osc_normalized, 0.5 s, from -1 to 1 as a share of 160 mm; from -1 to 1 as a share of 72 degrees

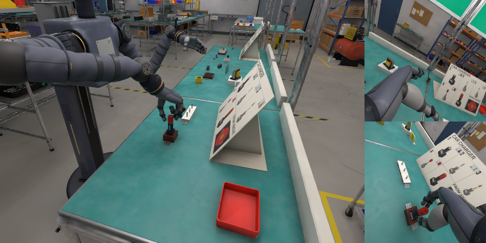R 473 -212 898, -1 -1 -100, 79 61 -1, 28, tips 15 25 124, 24 68 125, 7 68 125, -10 40 66, -21 39 60. L 472 307 1046, 40 -83 -40, -91 -42 -2, 96, tips 15 12 123, 21 -106 124, 4 -106 125, -13 -107 122, -28 -104 102. Base. Camera 654 -863 1284, -17 84 -51, 98 22 3

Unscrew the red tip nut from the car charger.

[0.003, -0.006, 0.001, 0.002, 0.003, -0.663, 0.40, 0.000, 0.000, 0.000, 0.000, 0.000, 0.000, 0.000, 0.000, 0.000, 0.000, 0.000, 0.000, 0.000, 0.000, 0.000, 0.000, 0.000, 0.000, 0.000, 0.000, 0.000, -1.00, 0.000, 0.000, 0.000, 0.000, 0.000, 0.000, 0.000, 0.000, 0.000, 0.000, 0.000, 0.000, 0.000, 0.000, 0.000, 0.000, 0.000, 0.000]
